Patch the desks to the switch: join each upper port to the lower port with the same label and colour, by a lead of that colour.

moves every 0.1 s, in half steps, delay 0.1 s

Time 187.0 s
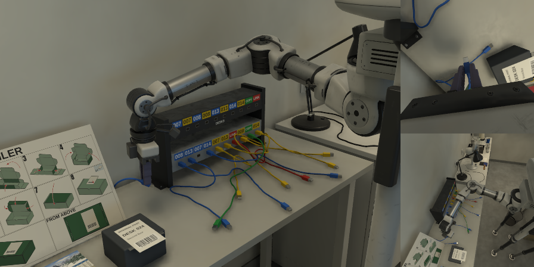C522 R458642515493600506552509415013e544559544

R544498565522444508500
R557502573521448506500
R568504577521450502500
R575508578522452500500
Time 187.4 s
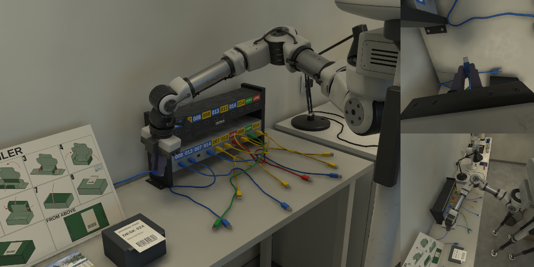C522 R468641530482597516580524445013e560555551

R578510578522452498500
R580512573524452498500
R577514568526452496500
R571516559527450493500e581504510
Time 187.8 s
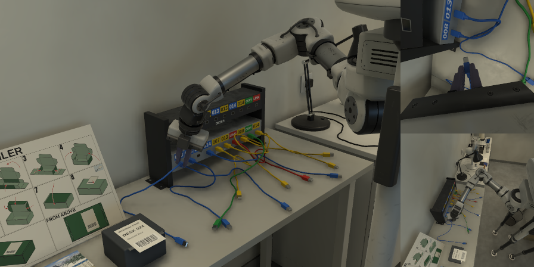C522 R487644548475593527595529488013e579550554

R564518552529448491500e577510509
R557520549529446491500e565502503
R550522544531446489500e562512504
R544522541530446487500e551512501
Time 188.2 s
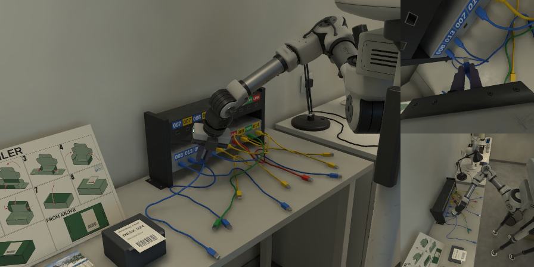C522 R498647557469589534594523526013e595552556

R532524541530450487500
R515522542530454487500
R499518541525466490500e507520505
R486510537515480493500e505532507
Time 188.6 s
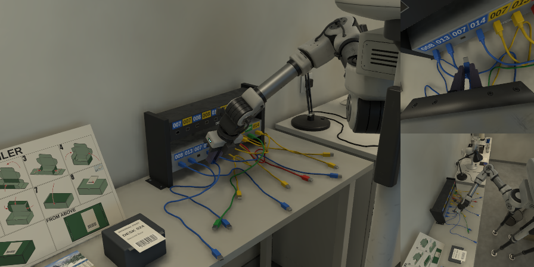C522 R503652566463584541579504562013e599554556

R481506532508492497500
R480502524
R484500515
R490500510
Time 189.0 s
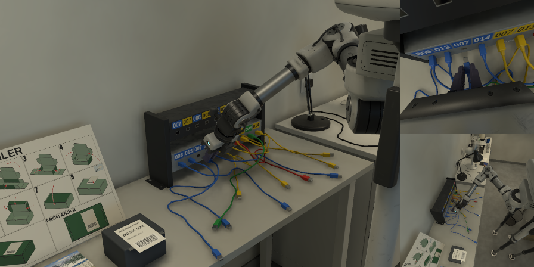C522 R500654572463582543575499566013e597557557

R495498507
hold
hold
R500500500
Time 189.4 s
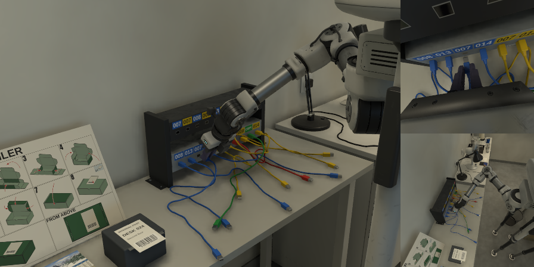C522 R499653573463582543575500566013e596557557

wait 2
R499502504500500502500
R497504507500498502500
R497504507
R497500505
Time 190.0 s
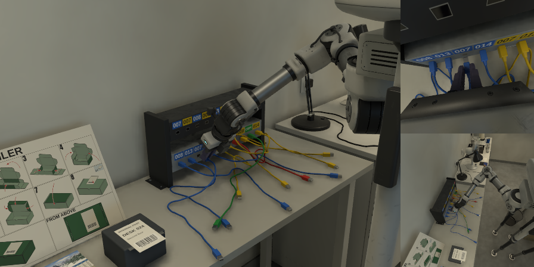C522 R498654574462582543575500567013e596558557

R495500505
R495500505
R495500507
R493500507
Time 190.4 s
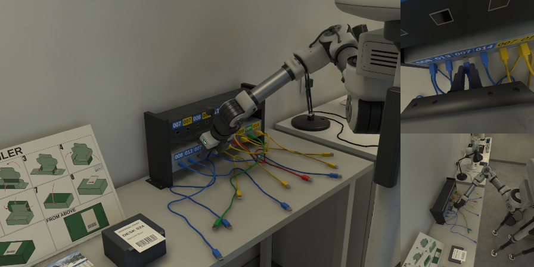C522 R497654576462582543575500567013e595558557

R493500507
R493500507
hold
hold
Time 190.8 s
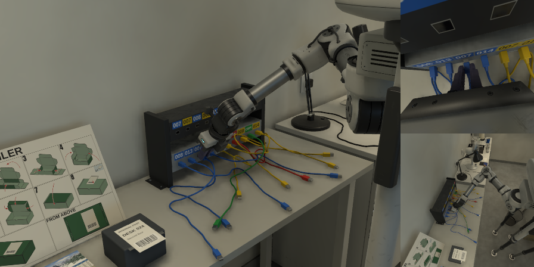C522 R496654577462582543574500567013e594558557

hold
R492500510
R487500517
R483500519
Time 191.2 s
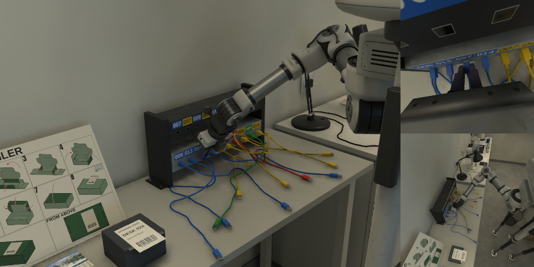C522 R495654578462582542574500567013e593558557

R483500519500500502500
R485500519
hold
hold
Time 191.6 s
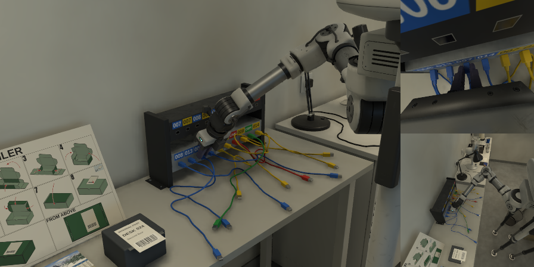C522 R495654578463583541575501567013e593557557

R492500510
R497500505
R500500500
R502500500
hold
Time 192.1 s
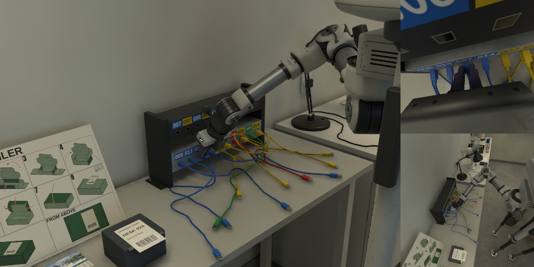C522 R495654578462582542575501567013e594558557

hold
R500500500500500500511
hold
hold
hold
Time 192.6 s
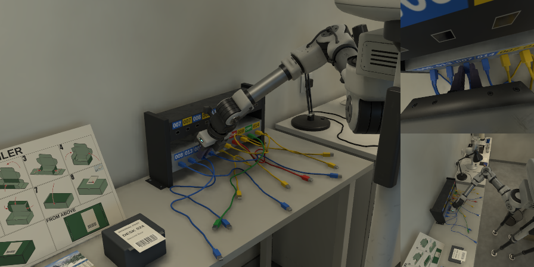C522 R495654578461582542574501567022e594558557

hold
hold
R505492495
R512482486
R523466470500502500500
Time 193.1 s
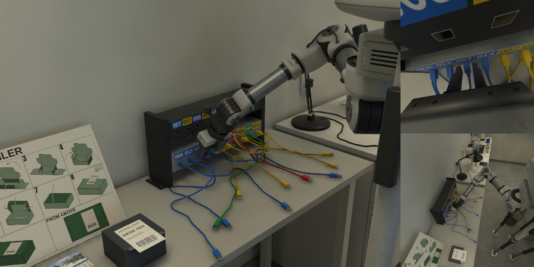C522 R496652577461582542574501567024e595556556

R538454449500506500500
R548454437498520498500e537488494
R545464433495540497500e514510502
R536474437493556497500e476506504
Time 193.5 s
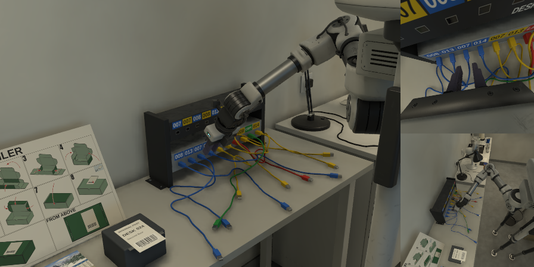C522 R504644566467583545581501558024e601553555

R527482443493562497500
R523488443493564497500
R520492442493564497500
R516494442492562499500
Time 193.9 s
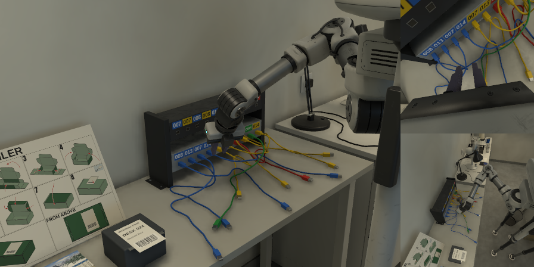C522 R510640553491585551599501517024e590554556

R512496441492562499500
R512498439492564499500e441510498
R508500440492564501500e444508495
R506502440494564503500
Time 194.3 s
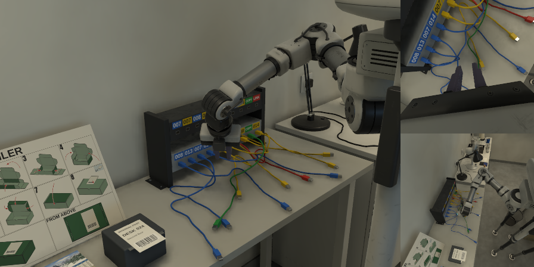C522 R513639539516589544593501464024e577556556

R504502438494564503500
R502504439492564503500
R500504439493562505500
R498504440495562507500
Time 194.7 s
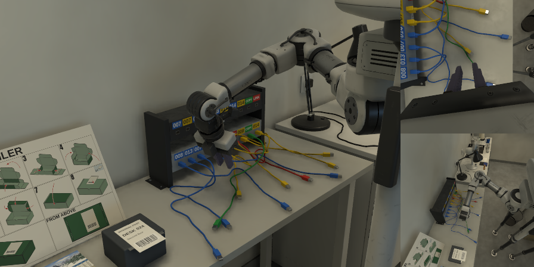C522 R514639528530591530571500429024e569561555

R495504438497564507500
R494506440497564507500
R494506440497562507500
R492508441497562507500
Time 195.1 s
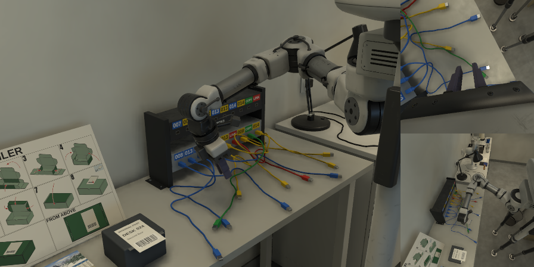C522 R513640514536593512531501405024e565566555

R492508441497564509500
R490508441499564508500
R490508441501564508500
R490512441501564508500
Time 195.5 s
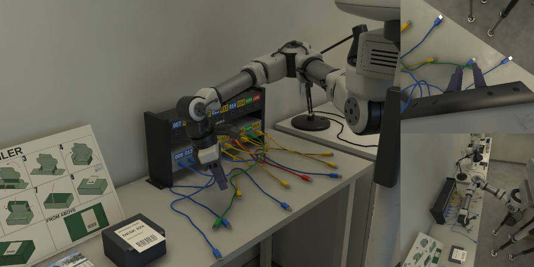C522 R511642502532595495484501401024e564569555

R490514441501564508500e500520502
R490516443501562508500
R488518443503562506500
R488522445505564505500
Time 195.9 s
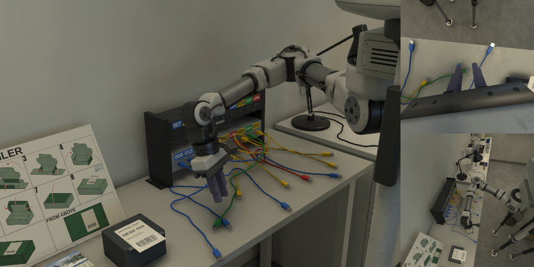C522 R508645489522596484441500419024e563572554

R488526445505564505500
R488534445505558505500
R486546446505550503500
R490552455502536502500
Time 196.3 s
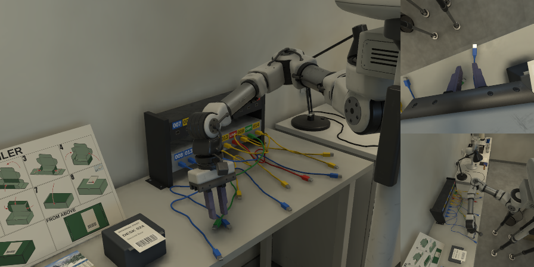C522 R506652477511598481412500453024e557574552

R493548471502518502500
R495540485500506502500
R499532492
R499524496
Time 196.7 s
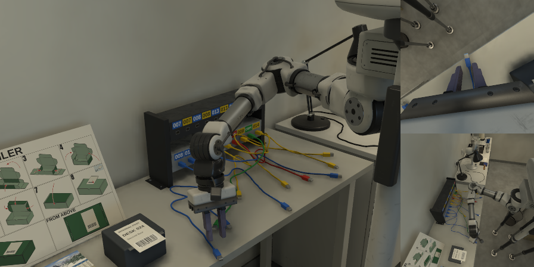C522 R504661471507598480407500464024e553579551

R500516498
R500510500
hold
hold
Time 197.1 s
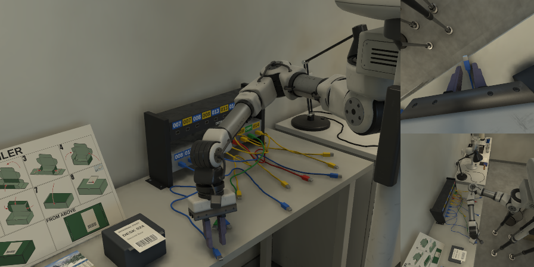C522 R504665470507598480407500464024e552581550

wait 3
R500506502
R500512502
R500518502
R500522500
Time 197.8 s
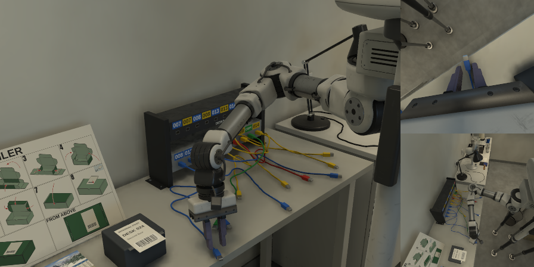C522 R505666471507598480407500464024e553582550

R500522500
R500518500
R500512500
R500508500
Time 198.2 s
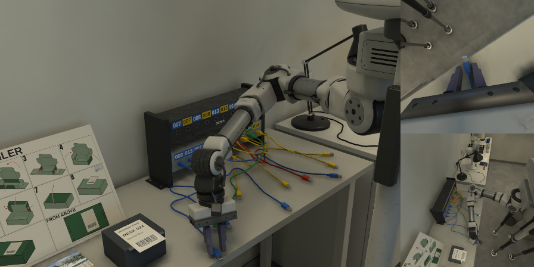C522 R505671471507598480407500464024e552584550

hold
R500502500
hold
hold
hold
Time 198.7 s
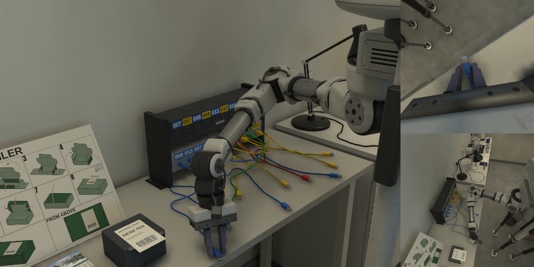C522 R505671471507598480407500464024e552585550

R500500500500500500476
hold
hold
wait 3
R500488502
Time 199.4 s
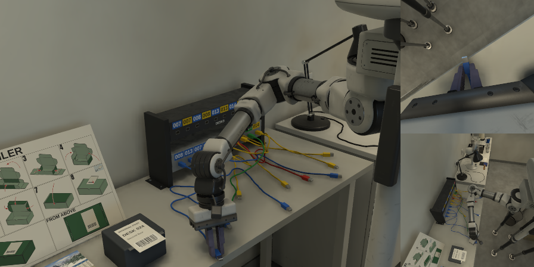C522 R505671471507598480407500464013e552585550

R501470506
R500444512500496500500
R497416519500490500500
R496408525500474498500
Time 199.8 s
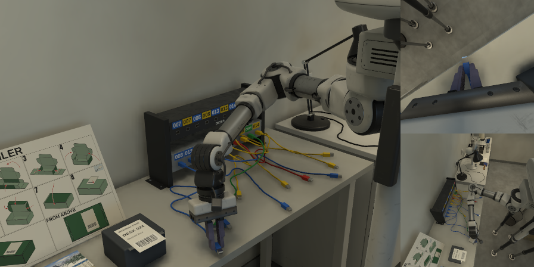C522 R504663473507598481407500462013e555577551

R499418527500454498500e511460504
R498432525500442500500e502470498
R498440525500438500500e500472498
R499444529502436500500
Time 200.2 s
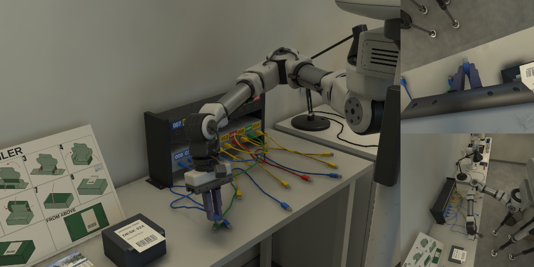C522 R504646478514598484426500433013e556569552

R497446531502436500500
R498450533500436498500
R500452535500436498500
R501452538500436500500
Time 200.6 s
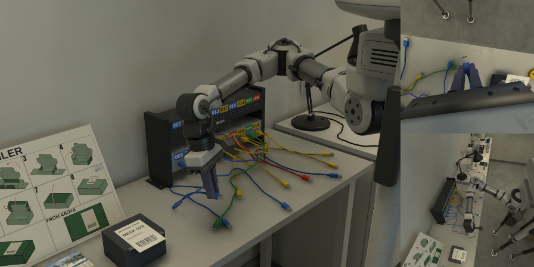C522 R504634485520598493465500406013e556564551

R503454540500436500500
R505456542500436500500
R506458544500434500500
R508460545500434500500e526492508
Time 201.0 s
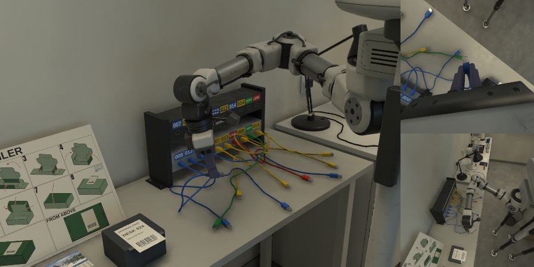C522 R504624494520598502513500401013e560559552

R511464549500436500500e534488508
R511470551502436500500e539464503
R510476555502436500500e543462503
R508480557500436500500
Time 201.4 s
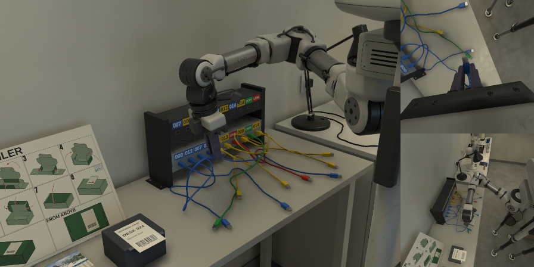C522 R507617505517598512557500418013e569554553

R504486558500436498500
R498492561500436498500
R492496560500436500500
R488500559500436500500
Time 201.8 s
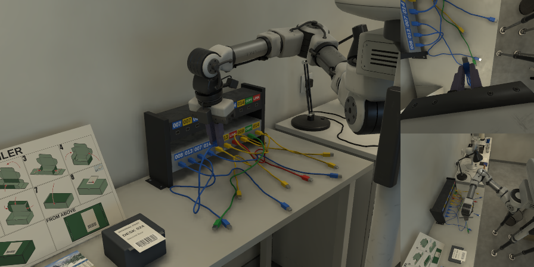C522 R507614518510598518589499454013e578556556

R484504560502436500500
R480508558502436500500
R477510557500436500500
R475512555500436500500
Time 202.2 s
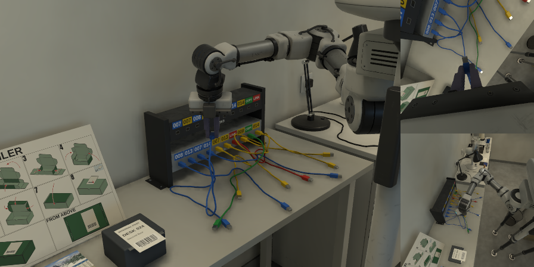C522 R503615531500598521600500500013e585560557

R473514553500436500500
R468518552500436500500
R465524555500436500500
R461530557500446500500
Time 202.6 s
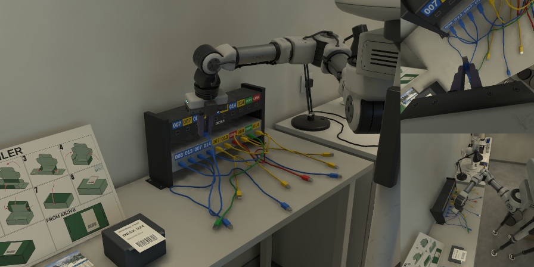C522 R496620544490598518586500551013e588565558

R457536558500462500500
R459532554502480502500
R465524543502492502500
R473512529
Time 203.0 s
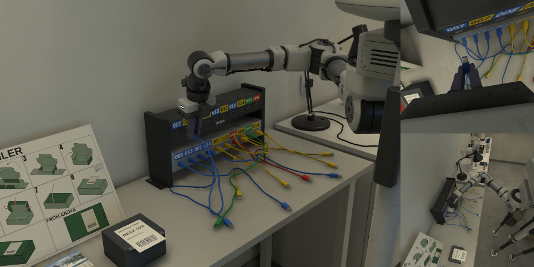C522 R488626554487598516576500566013e584569558

R481504521
R487500517
R490500510
R493500505
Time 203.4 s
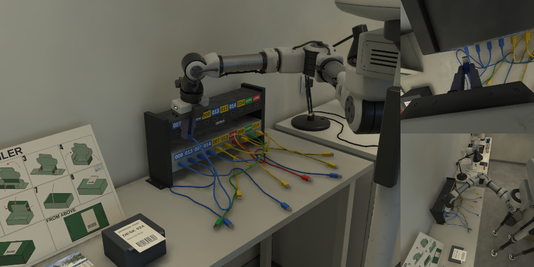C522 R484627559486598516575500566013e581570558

hold
hold
hold
hold
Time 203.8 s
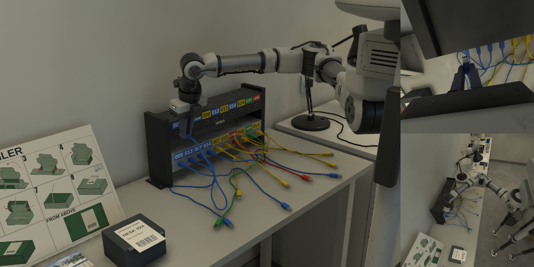C522 R483627559486598516575500566013e581570558

hold
hold
hold
hold
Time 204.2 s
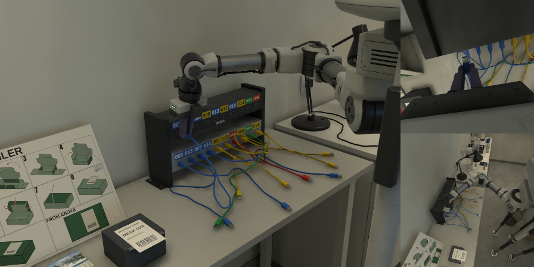C522 R483627559486598516575500566013e581570558

hold
hold
hold
hold
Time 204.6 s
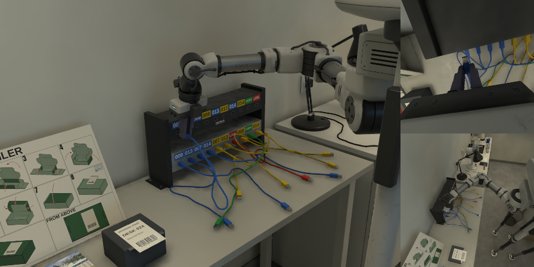C522 R483627559486598516575500566013e581570558

hold
hold
R499500506498500498500
R497502509498498498500
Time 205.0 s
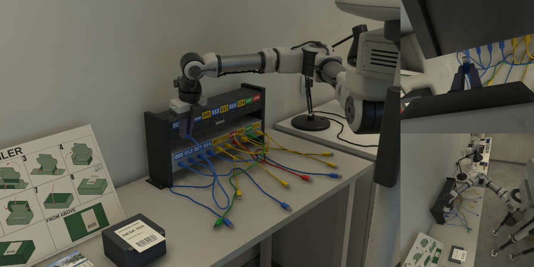C522 R483627560487598516575500566013e581570558

R495502509
R493500507
R493500507
R495500505
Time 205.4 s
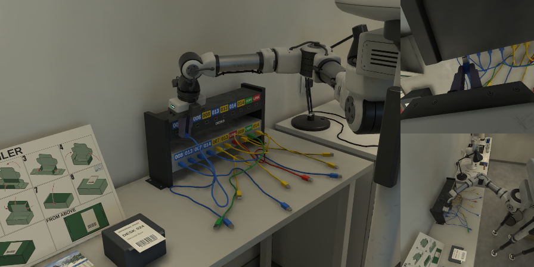C522 R482627561487598515575500566013e580570558

R495500505
R495498505
R493500507
R493500507
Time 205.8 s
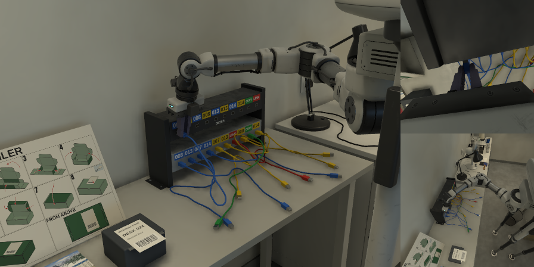C522 R481627562487598515575500567013e578570558

hold
R497500505
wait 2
R490500512e492506499
R485500519e486506498
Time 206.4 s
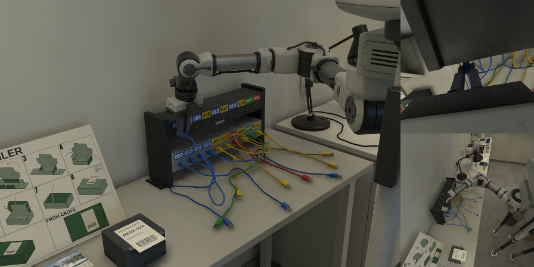C522 R481627563487598514575500567013e577571558

R483500521e487502498
R482500523e486504498
R483500521
hold
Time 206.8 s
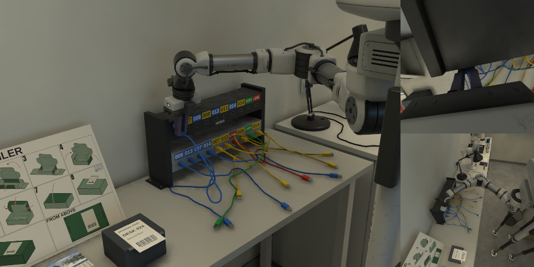C522 R479627564489599513575499567013e575572557

hold
R492500512
R497500507
R500500502
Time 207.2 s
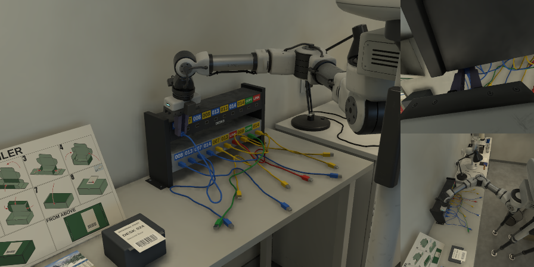C522 R479627564488598514575500567013e576571558

hold
R500500500
hold
hold
